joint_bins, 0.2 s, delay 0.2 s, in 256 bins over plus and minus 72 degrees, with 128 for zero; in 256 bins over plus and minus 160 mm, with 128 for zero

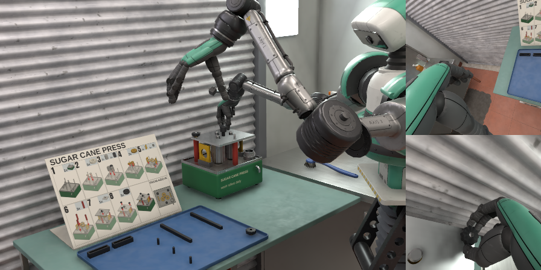R joints 36 51 3 63 16 -79 38, 482 -685 227, 0 0 -100, 44 -90 0, 28, tips 12 25 124, 24 69 125, 6 66 125, -10 40 62, -21 39 56. L joints 89 41 -44 95 62 -109 38, 504 207 526, 0 0 -100, -100 0 0, 96, tips 15 12 123, 21 -106 124, 4 -106 125, -13 -107 122, -28 -104 102. Torso joints 446. Base. Camera 403 1315 739, 8 -96 -26, -100 -8 -4

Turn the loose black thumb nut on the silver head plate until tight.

124 130 131 129 137 133 115 79 128 129 128 128 128 128 128 128 128 128 128 128 128 128 128 128 128 128 128 128 128 128 255 128 128 128 128 128 128 128 128 128 128 128 128 128 128 128 128 128 128 128
